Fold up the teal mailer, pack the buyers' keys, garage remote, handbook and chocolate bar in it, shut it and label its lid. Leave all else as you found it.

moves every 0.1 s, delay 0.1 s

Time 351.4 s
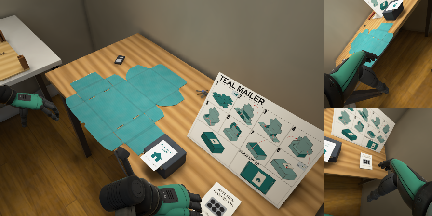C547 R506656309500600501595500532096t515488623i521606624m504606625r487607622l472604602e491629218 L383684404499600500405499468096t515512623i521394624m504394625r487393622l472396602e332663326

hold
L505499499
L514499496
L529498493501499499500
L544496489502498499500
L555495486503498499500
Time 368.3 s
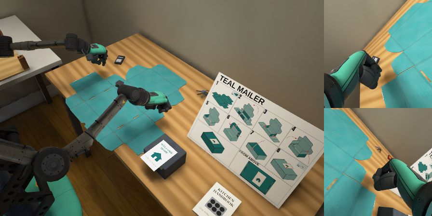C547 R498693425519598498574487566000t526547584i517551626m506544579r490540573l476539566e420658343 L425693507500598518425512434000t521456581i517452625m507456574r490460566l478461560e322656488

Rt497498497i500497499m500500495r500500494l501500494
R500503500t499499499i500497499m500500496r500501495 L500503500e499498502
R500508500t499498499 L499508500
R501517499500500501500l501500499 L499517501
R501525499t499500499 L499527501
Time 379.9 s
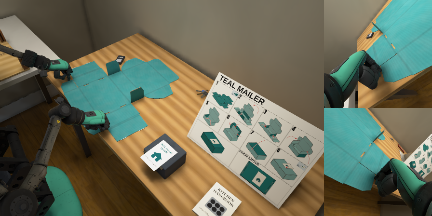C547 R437709413512599503582488556000t521544580i517550625m506543574r490540566l478539560e399670313 L378710498508599510418512444000t521456580i517451625m507456574r490460566l478461560e274642496

R499496499521496515500 L499496499479505486500
R499493499521493516500 L500492499478507485500i500503499
R499491500521491515500i501497499 L501490498478509486500
R498490502516491511500i501496499 L503490496483509489500
R496492504511493508500 L504492494489508492500
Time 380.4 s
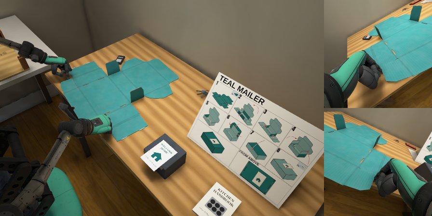C547 R438706413489594533579488560000t521544580i517549625m506543574r490540566l478539560e400662301 L378708499526594478415511448000t521456580i517452625m507456574r490460566l478461560e268631497

R495494505508493506500 L504494493492507494500
R495496505507493505500 L504495493493507495500
R494497505507493505500 L505495493493507495500
R494496506507493505500 L505495493493507495500
R492491509507495506500 L508490490492506495500
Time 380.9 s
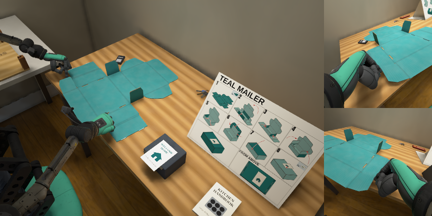C547 R438702414476587542572487568000t521544580i518546624m506543574r490540566l478538560e405653297 L379703498531587462411514457000t521456580i518455624m507456574r490460566l478461560e268627498

R488484514507497507500 L510484484491504496500
R483482520506498506500 L513482477493502497500
R481485524 L515486473i499496501
R481494523498499499500i500502501 L514494473501501502500i499496501
R483501520494500496500i499502501 L513502476505500504500e510504504
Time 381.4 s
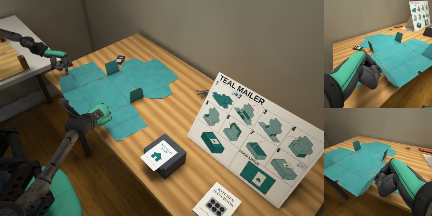C547 R432692423470583548571485569000t521544580i518546624m506543574r490540566l478538560e406656301 L385693490534583456410515459000t521456580i518455623m507456574r490460566l478461560e269627499

R485506517492501495500i499503501 L511508479508499505500i499493502
R484513518490502493500i499503501 L511514478510499506500
R482520522488502491500i499503501 L512522477512498508500i498492503
R481527524488502492500i499504501 L514528478511497508500i499495502
R483524526493501495500 L520518480507498503500i499496501
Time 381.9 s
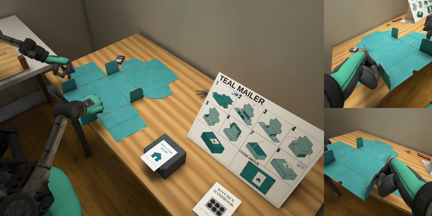C547 R425696430482591536571487569000t521544580i517548625m506543574r490540566l478539560e405665311 L389698480527591469409513460000t521456580i517450625m507456574r490460566l478461560e273631499

R485516521 L516515480504499501500
R486517516i499504501 L511517481i500499500
R490517512e494507510 L508517486
R494516508i499505501 L506516491
R497511505 L504512496i499496501
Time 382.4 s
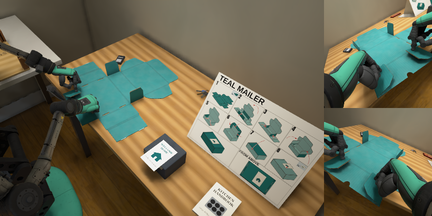C547 R419705440485593533571487569000t521544580i517547624m506543574r490540566l478539560e400673322 L396707472526593474410514459000t521456580i517453624m507456574r490460566l478461560e282645497

R498508502 L502508498
R500501500i499505501 L500501500
R501496499 L499497500
R506483492i499505501 L495484507i499495501
R514467483i499505501 L488467518i499495501
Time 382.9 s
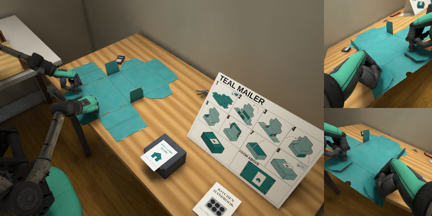C547 R419705439485593533571487569000t521544580i517548625m506543574r490540566l478539560e400673322 L396706472526593474410514459000t521456580i517452625m507456574r490460566l478461560e282645497

R522461472500500499500 L481462530
R530468464499501499500i500502501 L477468540502499501500i499497501
R539480464495503497500i500501500 L481479549505497503500i500499500
R548489470491506494500i500499500 L490488556509494506500i500501500
R550494478489507492500 L497494555511493507500
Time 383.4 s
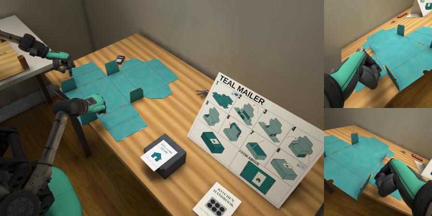C547 R436691423491596528573487567000t521544580i517549625m506543574r490540566l478539560e408662310 L387692493523596482411513456000t521456580i517451625m507456574r490460566l478461560e272629500

R546497483489507492500 L500496549510493507500
R532497488492505494500 L500498533508495505500
L499498515
R502499498 L499499503
hold
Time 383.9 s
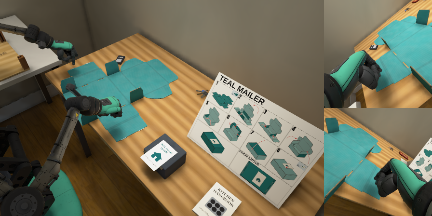C547 R450690418500598518577488563000t521544580i517548625m506543574r490540566l478539560e411659311 L387691508517598494413512452000t521456580i517452625m507456574r490460566l478461560e274629500

hold
R512508495497502498500 L499508513504498502500
R524516489493504495500 L497516528507496505500
R535522484489505492500e504497504 L496522540510494507500
R539524482488505491500 L495524545512493508500
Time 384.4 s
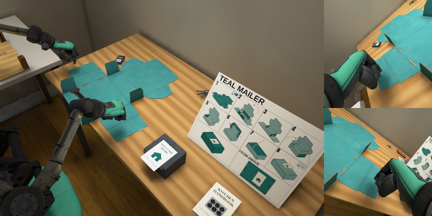C547 R456694415505599512578489561000t521544580i517548625m506543574r490540566l478539560e411659312 L386695516513599500415511449000t521456580i517452625m507456574r490460566l478461560e275631500

R539525482489506491500 L495525544513494507500
R533526485490505492500 L496526538512494506500
R520523492494503495500 L498522523508496504500
R507519498497501497500 L500519508
R498513503 L503513497
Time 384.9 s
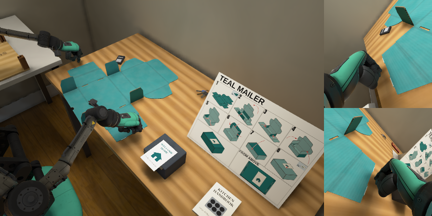C547 R472706407517599495582489557000t521544580i517548625m506543574r490540566l478539560e413660316 L384707534502598518418512444000t521456580i517452625m507456574r490460566l478461560e282637500

R494508506 L504508493
R493503508 L505503491
R494500509 L506501491
R494500508501500501500 L506501491499500500500
R496500506503500502500 L504501494497501499500
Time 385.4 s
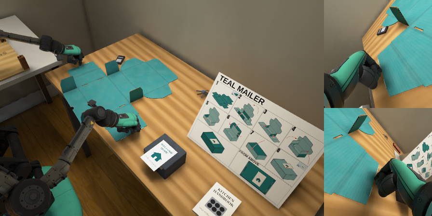C547 R470709410518598495582488556000t521544580i517548625m506543574r490540566l478539560e411662319 L386710531502598519419512443000t521456580i517452625m507456574r490460566l478461560e284640500

R496499505509499506500 L504500495491502494500
R497499503515497510500 L503499496485503490500
R498497502519496513500 L502498496481504487500
R498495502520495514500 L502496496480505486500
R498493503519495514500 L503493496481506486500
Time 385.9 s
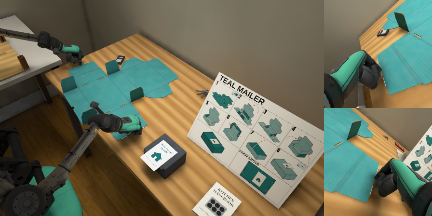C547 R470708410505599514582488556000t521544580i517551626m506543574r490540566l478539560e411661314 L385710531514599499418511443000t521456580i517449626m507456574r490460566l478461560e281638500

R497492503518494513500i501495499 L505491496482506487500i501504499
R496491504518494512500 L505491495483506487500e499504499
R496490505519494512500i501493498 L506489494482506486500i501505498e499515495
R495490506518495512500 L506488492482506487500i501505498
R494488508514497509500 L507487490486505490500
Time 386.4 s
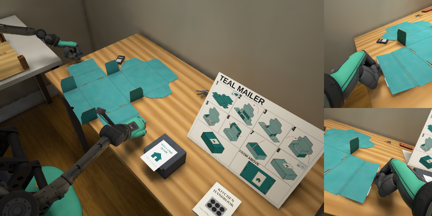C547 R470703410481588544579487560000t521544580i517546624m506543574r490540566l478539560e411655306 L386704531535588467416513447000t521456580i517453624m507456574r490460566l478461560e278638499

R492489509509498506500 L508489488491503494500
R492490510505499504500 L507492487495502497500
R492494508i500501500 L506495488
R494498506 L504499490
R495501504500499501500 Li500500501
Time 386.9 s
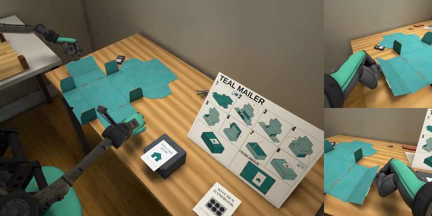C547 R468697413476582551579486560000t521544580i518546624m506543574r490540566l478539560e411654306 L388698529539583460416514448000t521456580i518455623m507456574r490460566l478461560e278639499

Ri500499500
Ri500500501 L502504494
R496504502i500499500 L502504495
R500506497500501499500i500502501e500497496 L498506500501499500500
R505509489499504496500 L492509508504496499500
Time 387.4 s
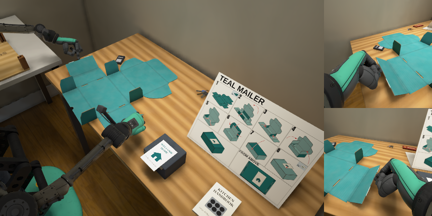C547 R468697412476583551579486560000t521544580i517546624m506543574r490540566l478539560e411654305 L388699529539583460416515448000t521456580i518455624m507456574r490460566l478461560e278639498

R508514484499505495500i500502501 L489515512505495499500
R509518484499505495500 L490518513505495499500i500499500
R505522490499503496500 L494522508503497499500
R501523498 L499522502
R497517505 L503517496
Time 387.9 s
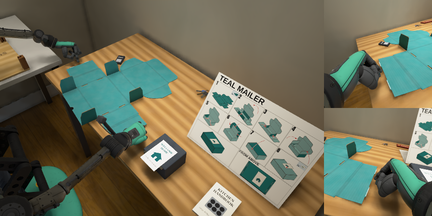C547 R471707407485585551581481555000t521544580i518548625m506543574r490540566l478539560e409655303 L384708533543584467420519444000t521456580i518455623m507456574r490460566l478461560e277643497

R494507509 L506508491i499496501
R493497509503500502500 L506498491498499498500
R495491506507500505500 L504490493494499496500
R494486507510500507500 L505485491490500494500i500498501
R496482507510500507500 L505481493490501493500i500497501
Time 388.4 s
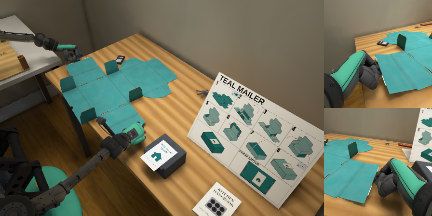C547 R469706410482581556582481554000t521544580i517548625m506543574r490540566l478539560e409656304 L386708530546581464421519442000t521456580i518455624m507456574r490460566l478461560e277644496

R494475509507500505500 L506476490492501495500
R491468513 L509469487497500498500i499496501
R488464518498500499500 L512465483503500502500
R485464521493499496500i499501500 L514464479507501505500
R483466524491499494500 L515467476508501506500i499496501
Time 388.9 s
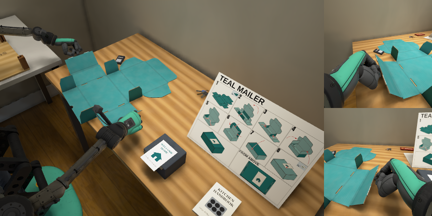C547 R465691417479578559583482553000t521544580i517548624m506543574r490540566l478539560e411653304 L391692523548579461421519442000t521456580i517454624m507456574r490460566l478461560e274636499

R482468526491500493500i499500500 L516469474509500506500i499495501
R481471528491500493500i500499500 L518473472509500507500
R480474530490500493500 L520475471510500507500i499495502
R478479532490500493500i500501500 L521480470510500507500i499494502e515503504
R477483534490500493500 L522484469509500506500i499496501e520506504
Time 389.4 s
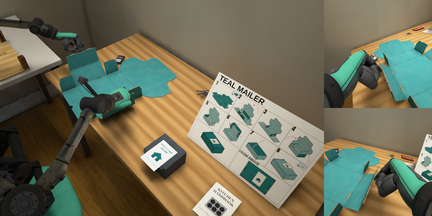C547 R457679429488588546581481556000t521544580i517547624m506543574r490540566l478539560e414656312 L399680511539588473419519445000t521456580i517451625m507456574r490460566l478461560e276630501

R477487533493500495500 L522488470507499504500e522510503
R479491530496500497500 L520493472504499502500i499498500e522512502
R493498509i499503501 L506498492502500501500i500503499
R512503482 L488502518i501505498
R527507461498500499500i499503501 L474506538502500501500i500502500
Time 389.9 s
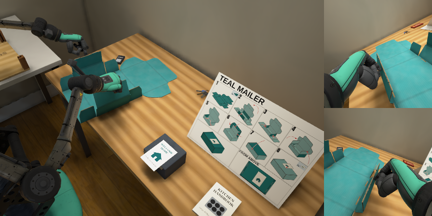C547 R450675439494592538580481557000t521544580i517546624m506543574r490540566l478539560e417660327 L406676502534592481418519446000t521456580i517449625m507456574r490460566l478461560e285634502

R531509454496500497500i499503501e499480461 L468509544503500502500i500501500
R529503458493500495500 L471504541507500505500i499495502
R525492465489500492500 L476493535511500508500i500501500
R516489479490500493500i500499500 L485489522511500507500i500502499
R507493491
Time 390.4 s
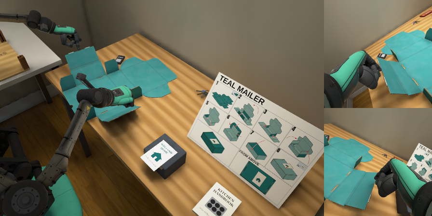C547 R464675419503596526578481560000t521544580i517549625m506543574r490540566l478539560e418650312 L392676522526596493416519449000t521456580i517450625m507456574r490460566l478461560e275626501

L499499502
R500500500499500500500 Li500502500
R500500500 Li500502499
Li500502500
Li500498501
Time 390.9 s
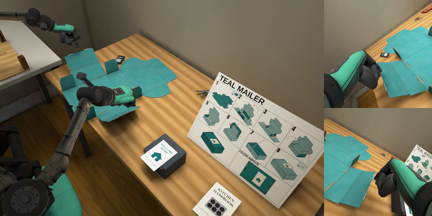C547 R464675418503597525578482560000t521544580i517548625m506543574r490540566l478539560e418650312 L392676523525597495416519449000t521456580i517453624m507456574r490460566l478461560e275626501

Lt499500511i498487504
Lt497510532i497468505
Lt495536543i498454501l501500499
Lt495554531i500458497
Lt497546513i501470495
hold
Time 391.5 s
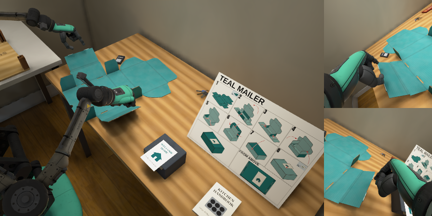C547 R464675418503597525578482560000t521544580i517548625m506543574r490540566l478539560e418650312 L392676523525597495416519449051t516496625i515404626m507456574r490460566l478461559e275626501

Lt500509498i500494498
hold
Ri500501500
Rt499500511i498511503
Rt497488533i497531504
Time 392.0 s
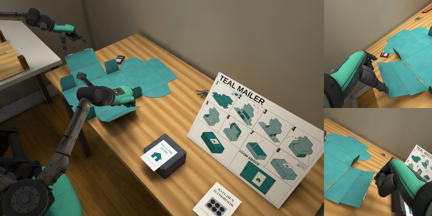C547 R464675418503597525578482560000t521544580i517549625m506543574r490540566l478539560e418650312 L392676523525597495416519449070t515512623i515398625m507456574r490460566l478461559e275626501

Rt495461543i498547501
Rt495449532i498545496
Rt497456512i501531495l501501500
Rt499475499
hold
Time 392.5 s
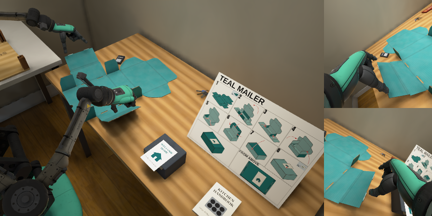C547 R464675418503597525578482560063t516495625i515602625m506543574r490540566l478539559e418650312 L392676523525597495416519449070t515512623i515399625m507456574r490460566l478461559e275626501

hold
hold
R493499504500496499500t500508501i500496501 L503499500501504501500t500497501i500503500
R485499510500492498500t500514501i500491501 L507499500502508501500t500491501i500509500
R472498520500485496500t499515501i499489501 L513498500503515500500t500489501i500510500
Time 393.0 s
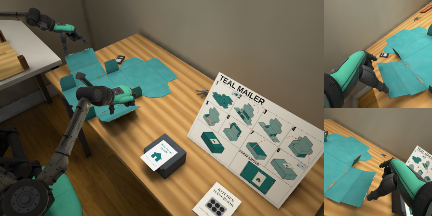C547 R463674419503597525576482563066t516492624i515603625m506543574r490540566l479539560e418650312 L392676523524597495414519452067t515511624i515402626m507456574r490460566l478461559e275626501

R463498527500480495500t499512500i499487500 L517498500504520500500t500488500
R455498532500477494500t500512500i500487500 L521498501506524500500t499489500i499507499
R453498533500476494500t500513500i500487500 L522498501506526500500t499488500i499511500
R451497534500474494500t500513500i500487500 L523497500506527499500t500487500i500512500
R452497534500474494500t500501500i500498500 L523496500506527499500t500489500i500512500
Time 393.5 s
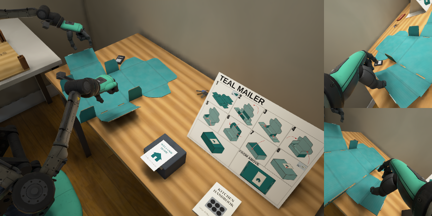C547 R443674434503597525546476585035t515513625i515582625m506543574r490540566l479539560e419652318 L402675523521597493403521488040t515492624i515417625m507456574r490460566l478461559e285630503

R452497534499475494500t501510499i501489499m500500498r500500499l500500499 L523498499507526500500t500490500i500505500
R452499534498475493500t500499500i500498500m501500500r500500501l500499500 L524499499508526500500t500502500
R452502535497476491500t500503500i500495500 L525502497509525500500t501492499i502511498m500500499r500500499e542503497
R453505536497477489500t500507499i500492499m500500501r500499500 L525505495510524500500t501500500i500503500m499500500r500499500
R453507537496478487500t502523495i503477495m500500497r500500497l501501498 L526507494511523500500t500496500i500501500r500499500
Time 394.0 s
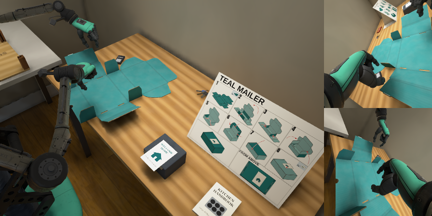C547 R419674451506597523503477597025t515519624i515574625m507543574r490540566l478539560e421656334 L414675522519598496408519534024t515482624i516430625m507456574r490460566l478461559e305635503

R453508537496478486500t500503500i500497500m499500500r500500499l500501500 L526508493511522501500t500490499i500507499m500500499r500500499
R454508537495478485500t499494501i499507501m500500501r500500501 L527508493511522501500t500499500i500498500m500501500r500501500
R454509537495479485500i498514503e495492552 L527509493512522501500
R456509535496480486500r500500501 L526509493511521501500i499494501m500500501r500500501
R459508532496481487500 L523507494511519501500
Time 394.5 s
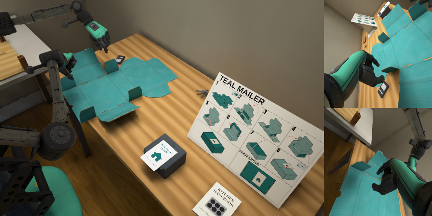C547 R394679472524595519458492591021t515522624i515573625m506543574r490540566l478539560e419654364 L428681519519598508431507572022t515479624i515428625m506457574r490460566l478461559e333633495

R468505525497485490500 L518505495508515500500
R478503517498490493500 L512503497506511500500
R490501508 L506502499
R496500502 L502500499
hold
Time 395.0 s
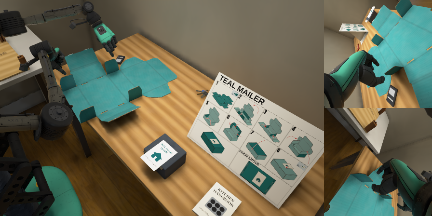C547 R385681480531593520444501583022t514521624i515573626m506543574r490540566l478539560e415651376 L434682517520597513444500583023t515480624i515427626m506456574r490460566l478461559e346628487

hold
hold
L500498500
R500499500e502502501 Le496504505
Re504506503 Le493509510
R500499500e506511505 Le491515513
